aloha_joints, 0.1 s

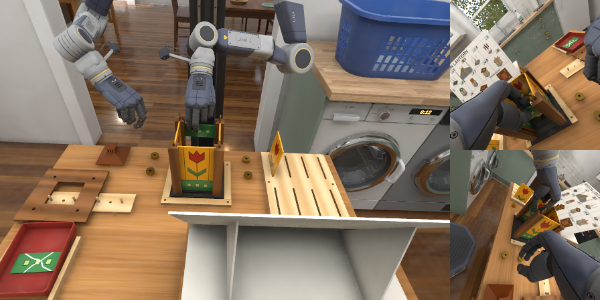R joints 96 35 -104 104 66 -74 -60, 357 -193 123, 0 0 -100, 34 94 0, 12, tips 15 33 125, 23 60 125, 6 60 125, -10 40 66, -21 39 60. L joints 29 24 -97 104 -18 -85 71, 395 -14 143, 12 -1 -99, -99 0 -12, 0, tips 15 -39 123, 24 -51 125, 6 -51 125, -10 -43 56, -22 -41 51. Torso joints 755. Base. Camera 973 46 577, -74 4 -67, 0 100 6
[0.500, 0.414, -1.684, 1.821, -0.309, -1.490, 1.235, 0.00, 0.015, -0.039, 0.123, 0.024, -0.051, 0.125, 0.006, -0.051, 0.125, -0.010, -0.043, 0.056, -0.022, -0.041, 0.051, 1.672, 0.616, -1.809, 1.818, 1.147, -1.287, -1.048, 0.13, 0.015, 0.033, 0.125, 0.023, 0.060, 0.125, 0.006, 0.060, 0.125, -0.010, 0.040, 0.066, -0.021, 0.039, 0.060, 0.755, 0.000, 0.000, 0.000]

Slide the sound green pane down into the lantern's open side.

[0.570, 0.386, -1.770, 1.734, -0.350, -1.390, 1.285, 0.00, 0.023, -0.084, 0.093, 0.016, -0.025, 0.109, 0.004, -0.028, 0.109, -0.011, -0.043, 0.056, -0.021, -0.041, 0.051, 1.672, 0.615, -1.809, 1.817, 1.146, -1.287, -1.049, 0.13, 0.015, 0.033, 0.125, 0.024, 0.061, 0.125, 0.006, 0.061, 0.125, -0.010, 0.040, 0.066, -0.021, 0.039, 0.060, 0.756, 0.000, 0.000, 0.000]
